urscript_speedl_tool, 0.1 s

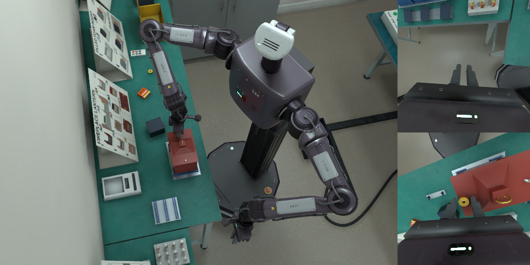R -59 1586 808, 0 100 0, -2 0 -100, 34. L 181 1593 308, -22 92 -33, -18 29 94, 13. Base. Camera 1748, 2 89 45, 100 -2 0

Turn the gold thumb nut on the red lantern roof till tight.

speedl(in_tool([-0.001, -0.004, -0.002, 0.01, 0.00, -0.17]), a=5) # right
rq_move(255) # right
speedl(in_tool([0.000, 0.000, 0.000, 0.00, 0.00, 0.00]), a=5) # left
rq_move(225) # left
set_base([0.000, 0.000, 0.00])
